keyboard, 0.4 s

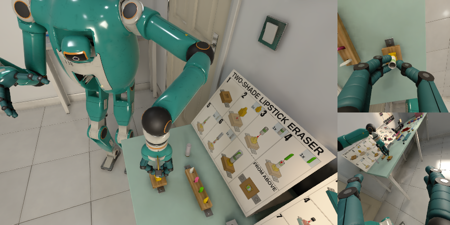R -466 400 494, 81 32 -48, -58 41 -70, 126, tips 0 -75 146, 12 74 147, -12 74 147. L -19 551 310, 0 100 0, -100 0 -6, 8, tips 0 13 146, 12 -13 147, -12 -12 147. Base. Camera 615, 2 68 73, 100 -4 0

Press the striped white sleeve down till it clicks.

L> r5 x8 thumb 0 -1 0 index 0 2 -1 middle 0 3 -1
